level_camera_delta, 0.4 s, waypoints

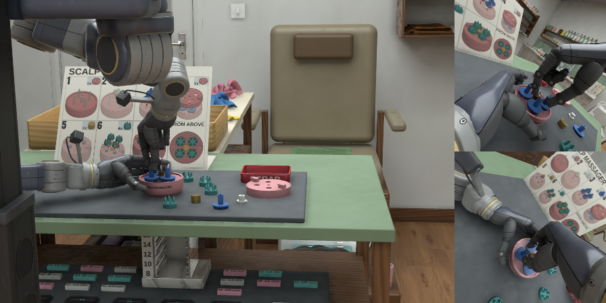R -180 398 1689, 0 100 0, -43 0 90, 10, tips 15 29 125, 15 64 126, 6 44 74, -10 40 66, -21 39 60. L -173 434 1706, 94 26 -23, -28 18 -94, 96, tips 15 21 118, 21 -115 119, 4 -115 120, -12 -116 116, -28 -111 97. Base. Camera 485, 0 22 98, 100 1 0

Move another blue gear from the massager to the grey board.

R501509501500499500499t500500500i500500500m500500500r500500500l500501500 L500500500t500500500i500500500m500500500r500500500l500499499
